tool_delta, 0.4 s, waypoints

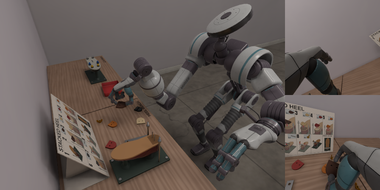R -138 617 823, -5 96 -27, -98 0 18, 29, tips 24 24 135, 24 92 136, 9 56 78. L 232 480 316, -50 78 -37, 63 62 47, 119, tips 21 14 152, 30 -130 154, 6 -130 154. Base. Camera 761, -2 56 83, 100 3 0

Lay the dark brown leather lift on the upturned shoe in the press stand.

R602399484510501465485t500509497i501492498m500500500 L500500500500500500500t500500500i500500500m500500500 B500500500
